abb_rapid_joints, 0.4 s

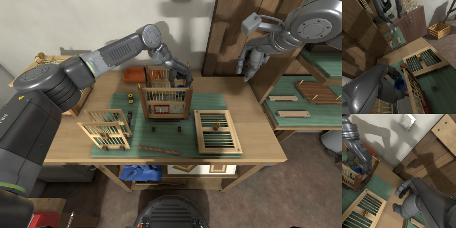R joints 113 59 -91 118 -104 81 -120, 460 -231 1123, 0 0 -100, 100 1 0, 20, tips 15 29 124, 24 64 125, 6 64 125, -10 40 66, -21 39 60. L joints 86 15 -80 64 108 -67 -33, 533 -36 998, -14 -3 -99, -18 98 0, 33, tips 14 -28 125, 22 -76 128, 3 -75 128, -10 -40 66, -21 -39 59. Torso joints 312. Base. Head 0 50. Camera 83 -2 1397, 62 0 -79, 0 -100 0
T_ROB_R: MoveAbsJ [113.3,59.1,-91.1,117.8,-103.5,81.0,-120.3], vmax, fine, tool0;
T_ROB_R: g_MoveTo 19.8;
T_ROB_R: Set_thumb [15.2,29.3,124.5];
T_ROB_R: Set_index [24.1,64.0,125.0];
T_ROB_R: Set_middle [6.3,64.2,125.1];
T_ROB_R: Set_ring [-9.9,39.8,65.9];
T_ROB_R: Set_little [-21.1,39.0,59.6];
T_ROB_L: MoveAbsJ [86.2,14.8,-80.2,63.9,108.0,-67.4,-33.1], vmax, fine, tool0;
T_ROB_L: g_MoveTo 33.0;
T_ROB_L: Set_thumb [14.3,-27.9,125.4];
T_ROB_L: Set_index [21.7,-76.4,127.5];
T_ROB_L: Set_middle [3.5,-75.5,127.7];
T_ROB_L: Set_ring [-9.8,-40.1,66.2];
T_ROB_L: Set_little [-21.5,-39.0,59.4];
Set_torso [311.8];
Set_base [0.0,0.0,0.0];
Set_head [0.1,50.1];

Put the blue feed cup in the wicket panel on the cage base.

T_ROB_R: MoveAbsJ [113.3,59.0,-91.1,117.8,-103.5,81.0,-120.3], vmax, fine, tool0;
T_ROB_R: g_MoveTo 19.7;
T_ROB_R: Set_thumb [15.2,29.8,124.3];
T_ROB_R: Set_index [23.9,63.7,125.1];
T_ROB_R: Set_middle [6.6,64.3,125.3];
T_ROB_R: Set_ring [-10.0,39.9,66.1];
T_ROB_R: Set_little [-21.5,39.0,59.6];
T_ROB_L: MoveAbsJ [85.7,16.7,-82.2,67.2,108.1,-64.9,-32.6], vmax, fine, tool0;
T_ROB_L: g_MoveTo 18.3;
T_ROB_L: Set_thumb [15.4,-37.3,123.4];
T_ROB_L: Set_index [21.2,-70.9,127.0];
T_ROB_L: Set_middle [3.8,-71.6,126.9];
T_ROB_L: Set_ring [-9.8,-40.2,66.6];
T_ROB_L: Set_little [-21.3,-39.0,59.3];
